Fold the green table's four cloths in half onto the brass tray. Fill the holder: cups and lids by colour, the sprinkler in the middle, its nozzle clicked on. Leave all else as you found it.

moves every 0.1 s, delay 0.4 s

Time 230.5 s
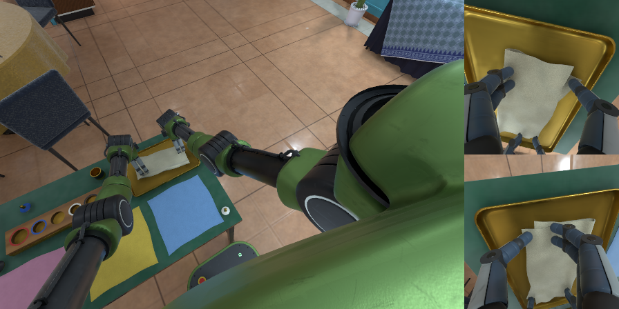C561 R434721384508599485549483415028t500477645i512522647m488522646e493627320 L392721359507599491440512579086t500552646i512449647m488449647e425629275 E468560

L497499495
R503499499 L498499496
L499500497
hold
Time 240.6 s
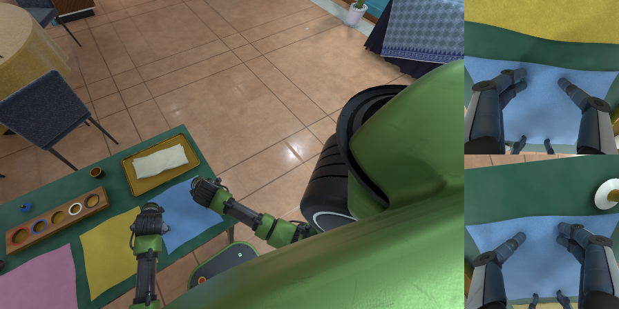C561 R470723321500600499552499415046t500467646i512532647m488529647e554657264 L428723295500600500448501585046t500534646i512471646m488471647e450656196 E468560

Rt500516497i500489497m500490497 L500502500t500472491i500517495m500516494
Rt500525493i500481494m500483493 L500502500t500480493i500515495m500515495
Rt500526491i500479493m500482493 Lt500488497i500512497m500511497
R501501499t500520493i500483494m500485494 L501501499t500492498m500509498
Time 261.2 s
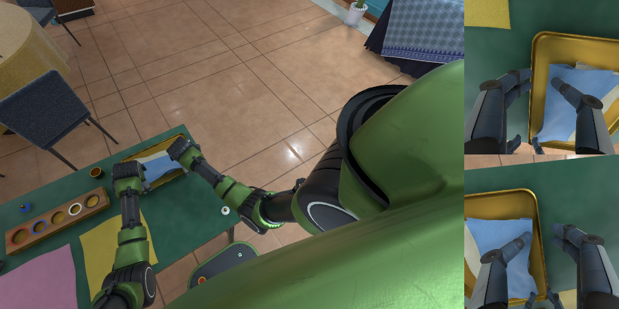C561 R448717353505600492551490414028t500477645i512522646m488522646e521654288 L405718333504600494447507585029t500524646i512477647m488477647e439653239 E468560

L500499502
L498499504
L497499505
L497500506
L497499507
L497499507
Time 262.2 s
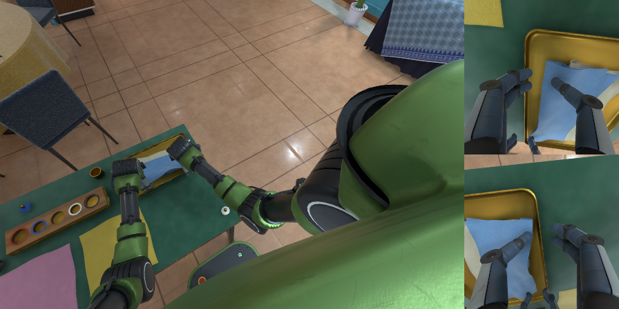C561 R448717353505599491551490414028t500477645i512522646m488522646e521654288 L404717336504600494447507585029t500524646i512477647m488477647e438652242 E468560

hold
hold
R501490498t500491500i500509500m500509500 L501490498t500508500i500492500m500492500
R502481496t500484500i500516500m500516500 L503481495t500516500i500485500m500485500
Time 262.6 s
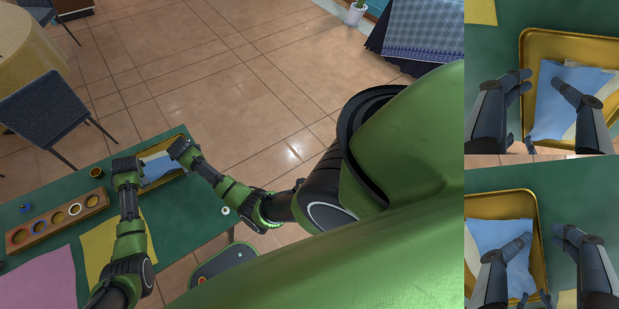C561 R448717353505599491551490414028t500477645i512522646m488522646e521654288 L403717338504600494447507585029t500524646i512477647m488477647e437651244 E468560

R507473490502499501500 L508473488501500501500t500514500m500486500
R513471484503499501500i500509500m500509500 L515470478502501502500
R519475479504499502500 L522473469503501502500
R523481477505499503500 L527479463503501502500
R526488475505499503500 L530486460503500502500
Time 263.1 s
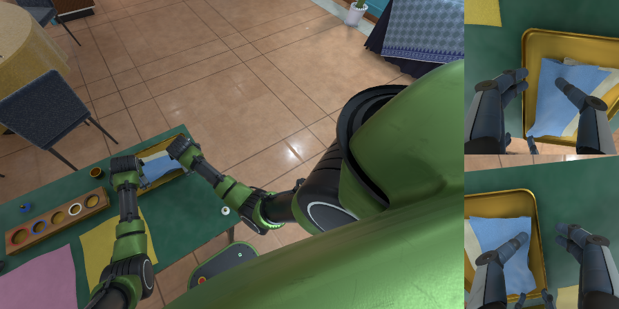C561 R449713353505599491551490414048t500467645i512532646m488532646e521654287 L404714337504600494447507585048t500533646i512468647m488468647e438651243 E468560

R526492474504499503500 L530491459503500502500
R526495472 L529495458
R526498469502500501500 L528498457
R526500467501500500500 L528500457
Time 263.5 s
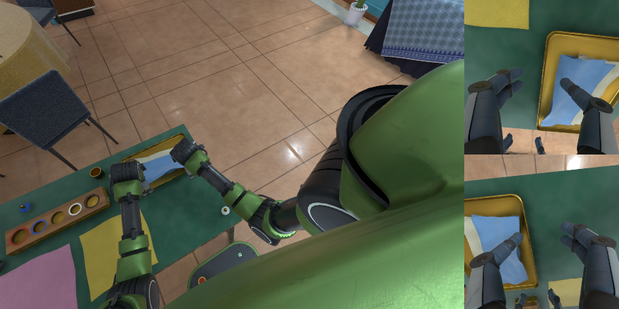C561 R455705347502600497552496415059t500461645i512538646m488537646e529656281 L411705328501600498448502585059t500539646i512463647m488463647e442655233 E468560

R526500466 L527500457
R525500467 L526501459
R522501469 L523501462
R517501475 L517501470
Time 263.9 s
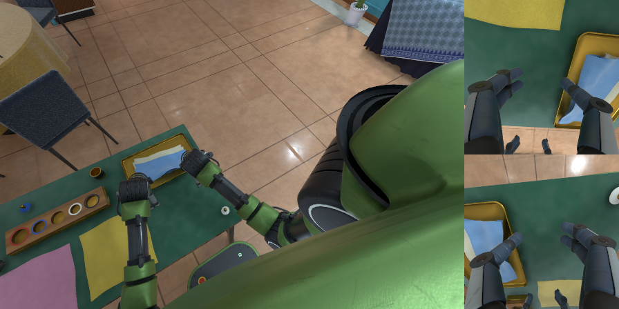C561 R463704337500600500553500415059t500461645i512538646m488538646e540658272 L420704314499600500448499585059t500539646i512463647m488463647e447658216 E468560

R512501481 L512501479
R507500489 L506500488
hold
hold
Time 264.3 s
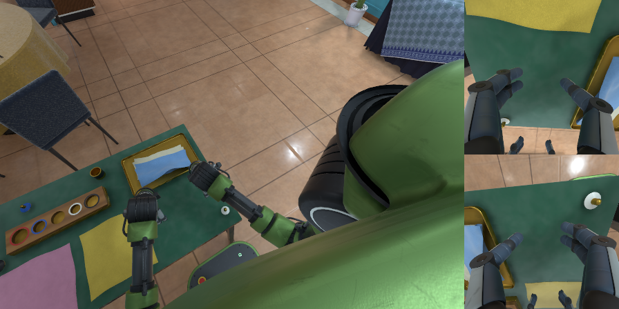C561 R471704327500600500553500415059t500461645i512538646m488538646e551657265 L429704301499600500448499585059t500539646i512463647m488463647e449657202 E468560

L501500500
hold
hold
hold
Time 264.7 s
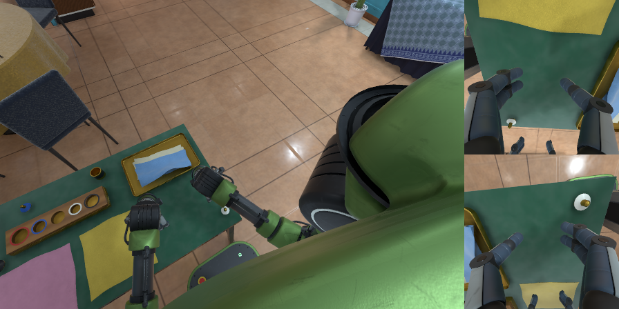C561 R474704323500600500553500415059t500461645i512538646m488538646e555656262 L431704297500600500448500585059t500539646i512463647m488463647e449656196 E468560

hold
hold
L501500499
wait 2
L500500499 B500503500
B500510500
B500521499
L498500498 B500533499
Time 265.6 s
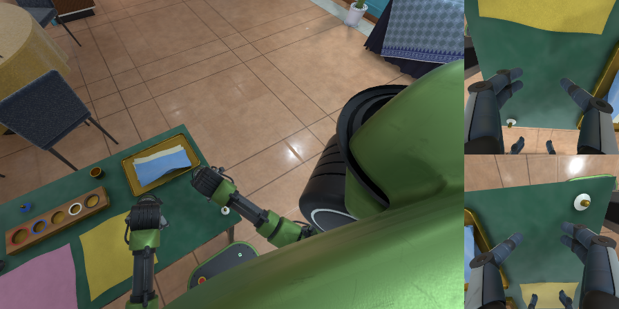C561 R474704323500600500553500415059t500461645i512538646m488538646e555656262 L431705297500600500448500585059t500539646i512463647m488463647e449656196 E468560

B500543499
B500552499
B500558498
B500562498
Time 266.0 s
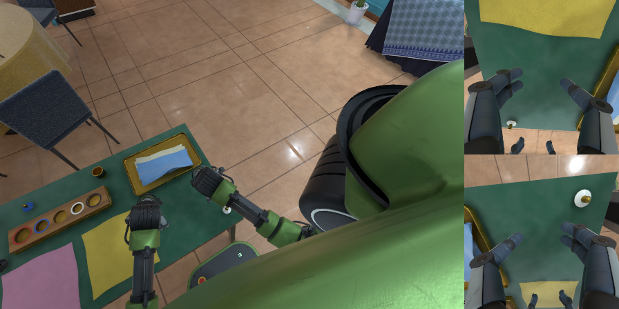C561 R473704323500600500553500415059t500461645i512538646m488538646e553656261 L430704296499600500448500585059t500539646i512463647m488463647e447656195 E468560

B501564498
B501565498
B500563498
B500559498
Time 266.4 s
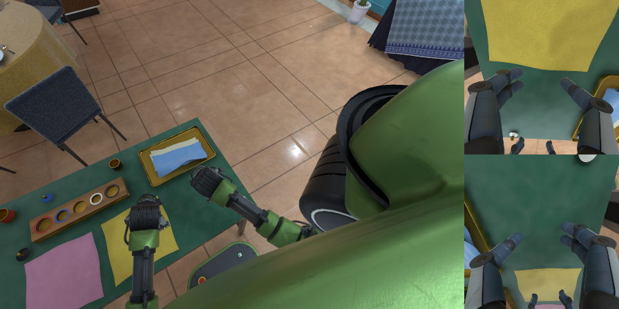C561 R473704323500600500553500415059t500461645i512538646m488538646e555656262 L431705297500600500448500585059t500539646i512463647m488463647e449656196 E468560

B500553498
B500546499
B500536499
B500525499
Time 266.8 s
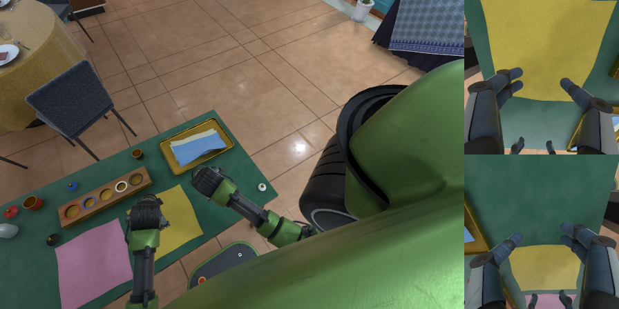C561 R474704323500600500553500415059t500461645i512538646m488538646e556656262 L431705297500600500448500585059t500539646i512463647m488463647e449656196 E468560

B500514500
hold
hold
hold
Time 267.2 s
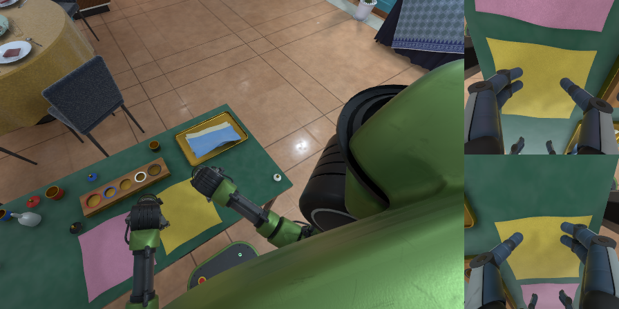C560 R474704324501600500553500415059t500461645i512538646m488538646e557656263 L432705297500600500448500585059t500539646i512463647m488463647e450656197 E468560

hold
hold
R499505498 L499505498
R499511498 L499511498
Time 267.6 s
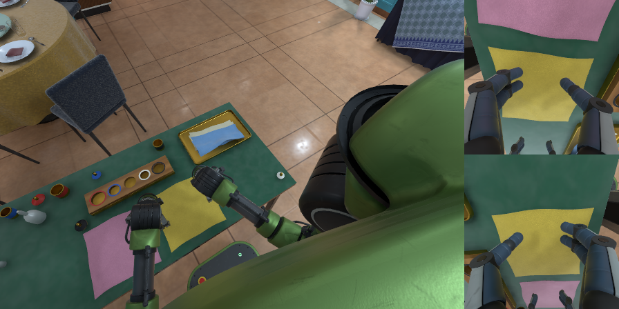C561 R474704323500600500553500415059t500461645i512538646m488538646e556656262 L431705297500600500448500585059t500539646i512463647m488463647e449656197 E468560

R500519498 L499518498
R499524498 L499523499
R499527497499501500500 L499527498499500499500
R498528497 L499528498
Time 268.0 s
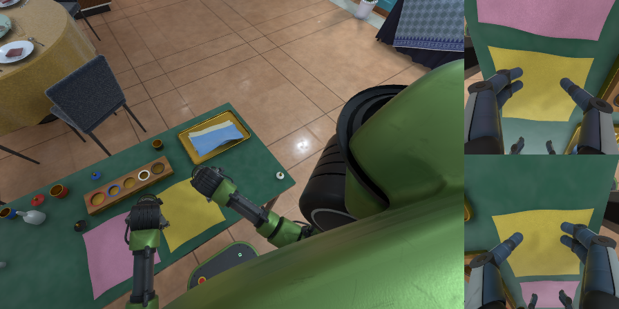C561 R474704323500600500553500415059t500461645i512538646m488538646e555656262 L431705297500600500448500585059t500539646i512463647m488463647e449656196 E468560

R498527497 L498526498
R499524497 L498523498
R499519498500500500500 L499518498500501500500
R500513498 L500513498
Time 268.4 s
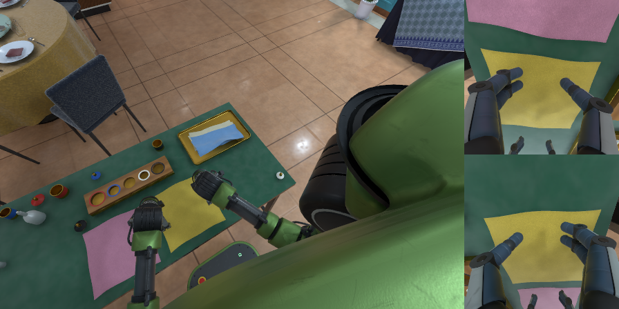C561 R473712323500600500552499415059t500461645i512538646m488538646e555656262 L430712296500600499448500585059t500539646i512463647m488463647e449656196 E468560

R500507499
hold
hold
hold
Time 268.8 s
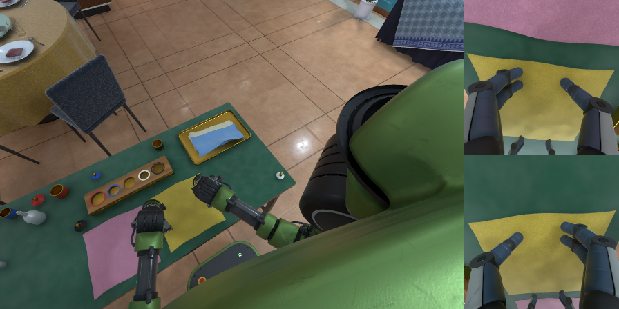C561 R473721322501600499552499415059t500461645i512538646m488538646e555656263 L430721296501600499448502585059t500539646i512463647m488463647e450656196 E468560

L500500500
R501500499 L500501500
R501502499 L500502500
R501503499 L501503499
R500503499 L501504499
R500503499 L501505499
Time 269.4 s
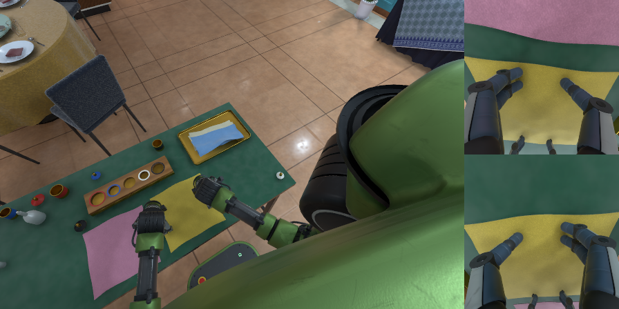C561 R472722322501600499552499415059t500461645i512538646m488538646e554656263 L430722296501600499448502586059t500539646i512463647m488463647e449656196 E468560

L501504499t500501500
L501503499
Lm500499500
Rt500499501 Li500499500
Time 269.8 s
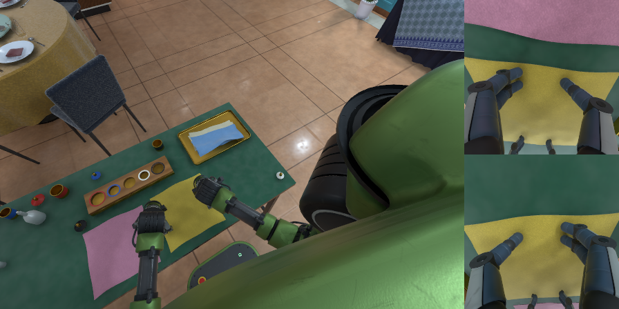C561 R472723322501600499552499415059t500461645i512538646m488538646e554656263 L430723296500600499448501586059t500539645i512462647m488463647e449656197 E468560

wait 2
Rt500508500i500492500m500492500 Lt500492500i500508500m500508500
Rt500512500i500488500m500488500 Lt500488500i500512500m500512500
R500502499m500488500 Lm500512500
R501502499t500498500i500488500m500488500 Lt500502500i500512500m500512500
Ri500488500m500488500 Li500512500m500513500
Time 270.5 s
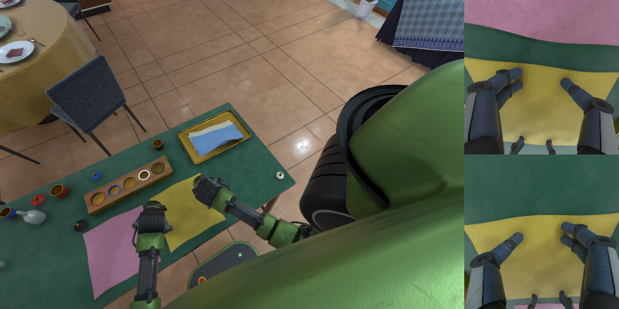C561 R472723322500600500552500414059t500462646i512538646m488538646e554656263 L430723296500600499448501586059t500539645i512462646m488463647e449656197 E468560

Ri500488500m500495500 L501502498t500499500i500502500m500501500
Rt500497500i500494500m500495500 Lt500487498i500507498m500506498
Rt500506499i500496499m500497499 Lt500475494i500513495m500512495
Rt500517496i500490496m500490496 Lt500470490i500519493m500518493
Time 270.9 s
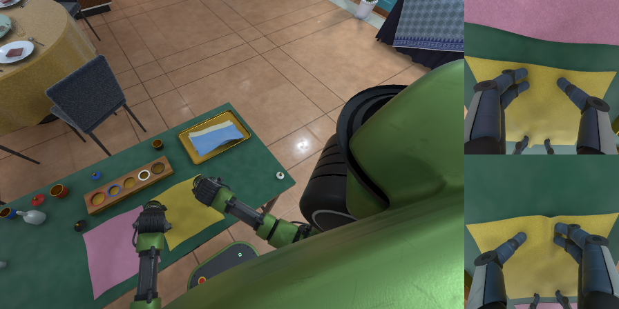C561 R472723322500600500552500414043t500466646i512528647m488525647e554656263 L430723296500600499448501586044t500534646i512471647m488474647e449656197 E468560

Rt500526492i500482493m500484493 L500502500t500477491i500518494m500517494
Rt500526492i500479493m500482493 L500502500t500486495i500513497m500513496
Rt500518494i500484495m500485495 L500502499t500492498i500509498m500509498
R500500499t500511497i500489498m500489498 L500503499t500493499i500508499
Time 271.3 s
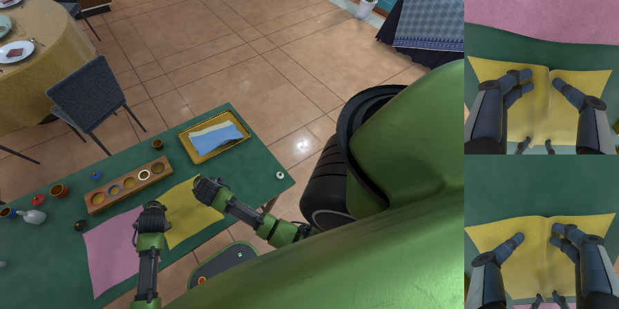C561 R472723322501600499552499414039t500465645i512525647m488519646e554656263 L430723296501600499448501586020t500520643i512481644m488484644e449656197 E468560

R500502499t500507499 Lt500494499i500507499m500507498
Rt500505499i500495499m500493499 Lt500496500i500505499m500506499
Rt500503500i500497500m500495500 Lt500498501i500504500m500504500
Rt500500501i500499501m500497501 L500503499t500501502i500502501m500502501
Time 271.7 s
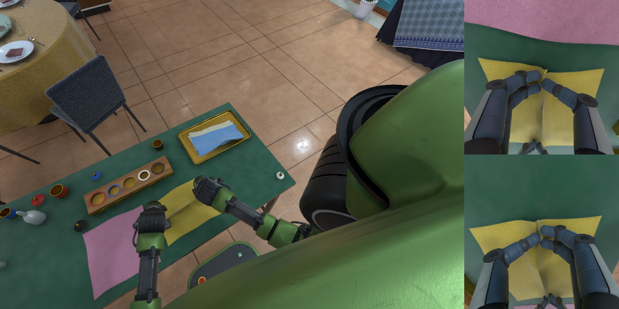C561 R472723322501600499552499415000t500489639i512506641m488504641e554656263 L430724296501600499448501586000t500508639i512490642m488493642e449656197 E468560

Rt500498502i500501502m500500502 Lt500503503i500500502m500501501
Rt500497502m500501502 Lt500504503m500500501
R501503500t500497502i500502502m500502502 Lt500504502i500499501m500499501
Ri500502502m500503502 L500502499t500503502i500499501
R501503499t500497502 Lt500504502i500498501m500499501
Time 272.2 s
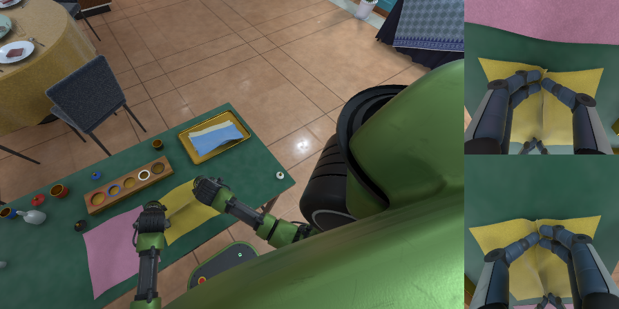C561 R472724322500600499552499415000t500487641i512505643m488502643e554656263 L430723297501600499448501586000t500508641i512490644m488493644e449656197 E468560

R501502499 L500503499m500498501
Ri500503502m500503502
Lt500504502
hold
Li500498502m500498501
L500502499
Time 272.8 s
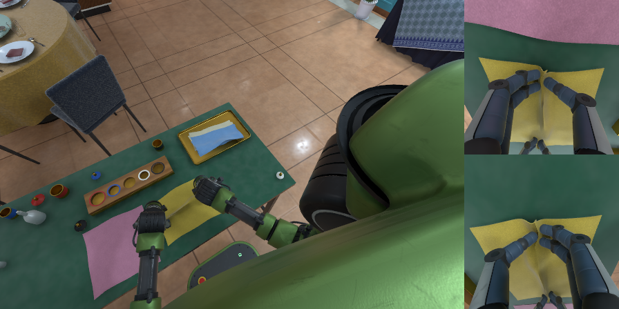C561 R472723322500600499552499415002t500485644i512506645m488503645e554656263 L430723296501600499448501586004t500511643i512490645m488492645e449656197 E468560

Rt500497501
L500503499m500499501
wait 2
Rt500502500i500499500m500498500 Lt500498499i500502499m500503499
R501502499t500511496i500493497m500491496 Lt500490496i500508497m500510496
Rt500519491i500486493m500485492 L499502500t500482491i500515494m500516493
Rt500520490i500484492m500483491 Lt500480490i500516493m500517492
L500502499
R500502500 Lm500515493
Li500513494
R501502501 L500503499
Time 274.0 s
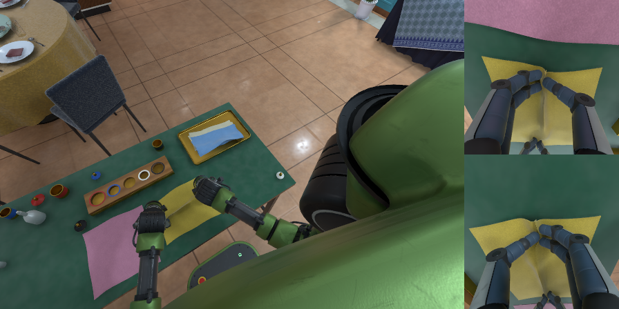C561 R472723322500600499552499415000t500489642i512504645m488502645e554656263 L430723296501600499448501586000t500509642i512493644m488495645e449656197 E468560

hold
hold
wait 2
R499496500 L501497500
R498489499 L502490500
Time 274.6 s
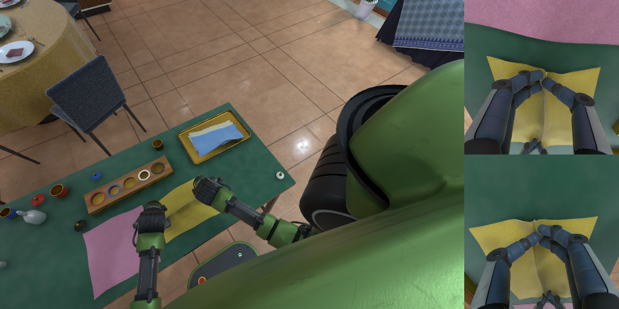C561 R472723322500600499552499415000t500490642i512503644m488502645e554656263 L430724296501600499449501586000t500509642i512494644m488495645e449656197 E468560

R497479499501500500500 L502480501500499500500i500513494
R497472500 L501471502501499500500t500483491
R498468501502500501500 L500467502502499501500
R497467503502500501500 L499466503502499501500
R497467505503499501500 L498466504502499502500m500515493
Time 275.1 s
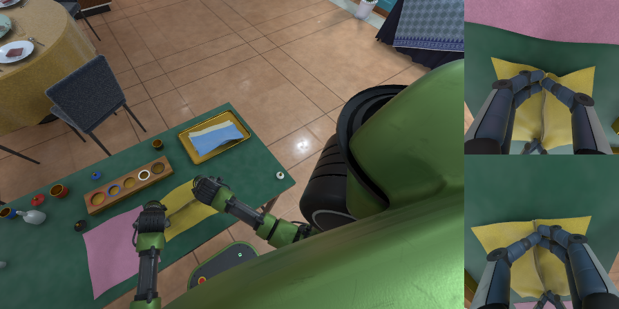C561 R472721322501600499552499415000t500490642i512502644m488501645e554656263 L430722296501600499448501586000t500508642i512495644m488495645e449656197 E468560

R496467508 L497466506502499502500
R495468510502499501500 L496467508502499502500
R493469512502500501500t500516492 L494468510502499501500
R491471513502500501500 L492470513502499501500i500513494
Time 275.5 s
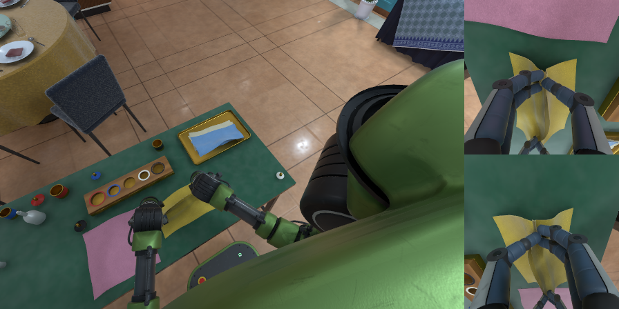C561 R471711322500600501552501415000t500490642i512502644m488500645e555656263 L430711297500600501447499585000t500508642i512495644m488495645e449656196 E468560

R490472515502500501500 L490472515502500501500
R488474518502499501500 L489475517502500501500
R488476520502499501500 L488476519502500501500
R487479520502500501500 L488479519
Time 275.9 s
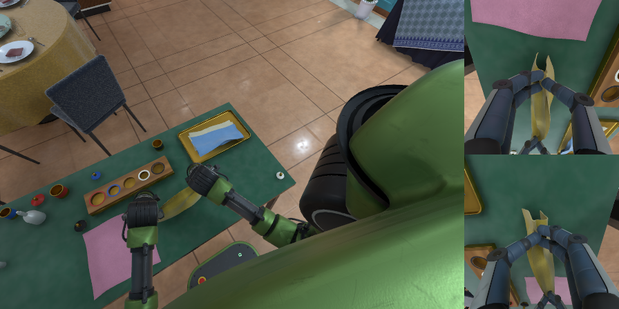C561 R469701325498600503553504415000t500490642i512502644m488500645e552657264 L429701300498600503447496584000t500508642i512495644m488495645e449657198 E468560

R488482518502500501500 L488482518501499502500
R491487515502500501500 L491487515t500482491
R494491510 L494491510501500501500
R497495505 L497495505
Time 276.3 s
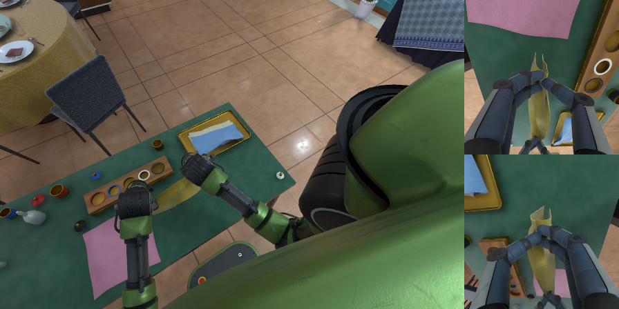C561 R465691332497600506554506416000t500490642i512502644m488500645e546657267 L424692307497600506446494584000t500508642i512495644m488495645e449657205 E468560

Lt500482490m500516492
hold
hold
hold
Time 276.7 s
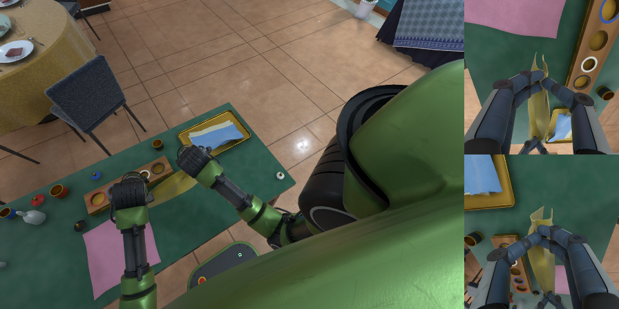C561 R462687337496600507553508416000t500490642i512502644m488500645e541658271 L421688311496600506446492584000t500508643i512495644m488495645e448658211 E468560

hold
hold
R500500500 L500499499
hold
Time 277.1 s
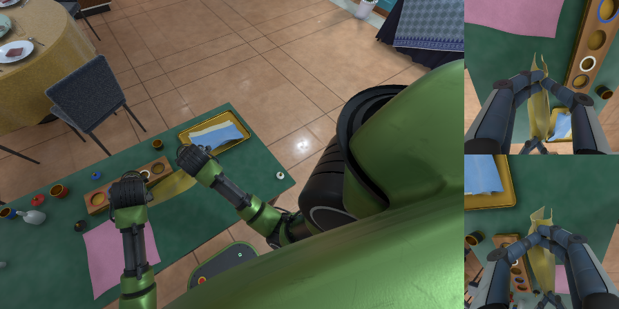C561 R461687338496600508553509416000t500490642i512502644m488500645e541658271 L421687312496600507446492584000t500508643i512495644m488495645e448658212 E468560

hold
hold
hold
hold
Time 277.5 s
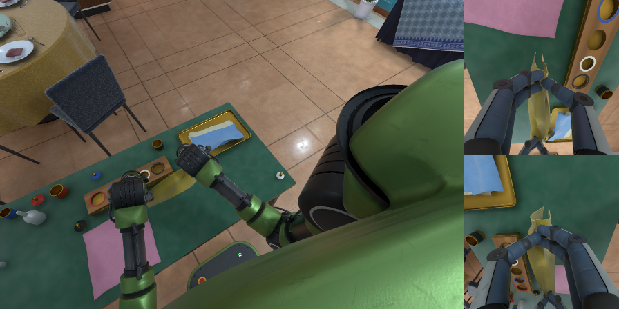C561 R461687338496600508553509416000t500490642i512502644m488500645e541658271 L421687312496600507446492584000t500508643i512495644m488495645e448658212 E468560

hold
B500496500
B500487500
B500476500
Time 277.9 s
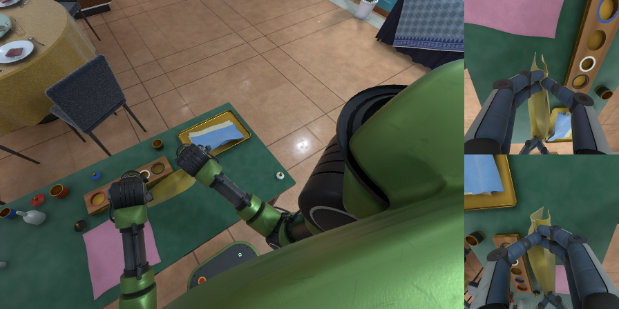C561 R461687338496600508553509416000t500490642i512502644m488500645e541658271 L421687312496600507446492584000t500508643i512495644m488495645e448658212 E468560

B500465500
B500455500
B500447501
B500441501
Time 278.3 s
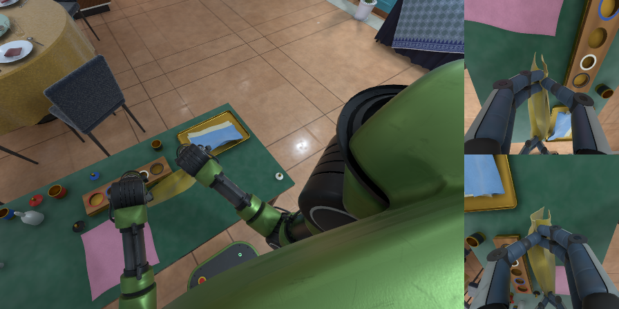C560 R462687338497600508553509416000t500490642i512502644m488500645e541658272 L422687312496600507446492584000t500508643i512495644m488495645e448658212 E468560

B501438501
B501436500
B500437500
B500439501
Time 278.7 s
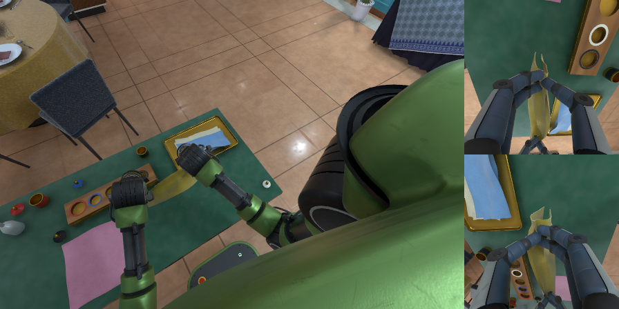C561 R462687338496600508553509416000t500490642i512502644m488500645e538658270 L421687312496600507446492584000t500508643i512495644m488495645e445658211 E468560

R501499498 B500444501
B500450500
B500459500
B500469500
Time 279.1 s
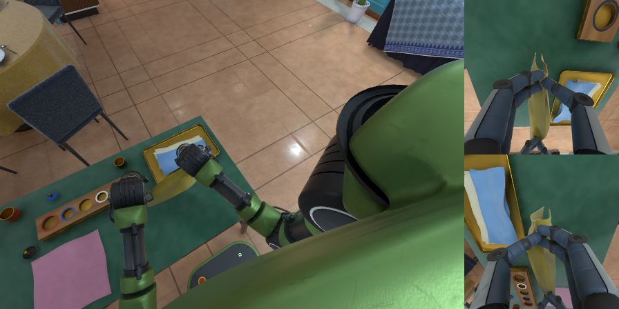C561 R461687338496600507553508416000t500490642i512502644m488500645e538658269 L421687312496600507446492584000t500508643i512495644m488495645e445658210 E468560

B500480500
B500491500
hold
hold
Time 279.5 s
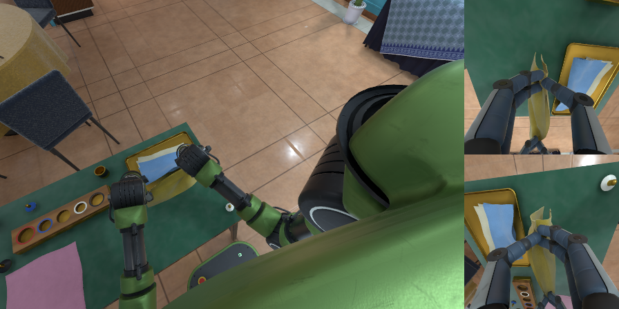C561 R460687337496600507553509416000t500490642i512502644m488500645e538658269 L420687311495600506446492584000t500508643i512495644m488495645e445658210 E468560

B500500500
hold
hold
R498499505 L498498505
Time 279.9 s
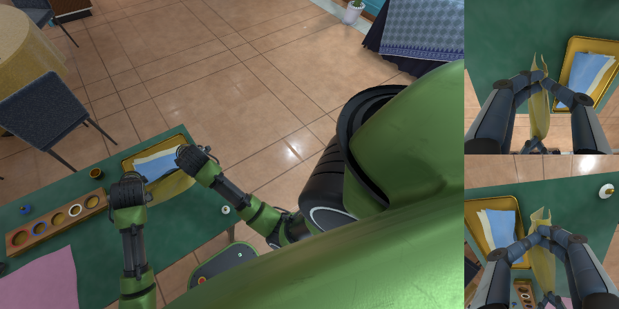C561 R461687337496600508553509416000t500490642i512502644m488500645e540658271 L420687311496600507446492584000t500508643i512495644m488495645e447658211 E468560

R491497512501500501500 L491497512501500501500
R483495522502500501500 L483496522502500501500
R476495532503500502500 L476496532503500502500
R473495538504500502500 L473495539504500502500
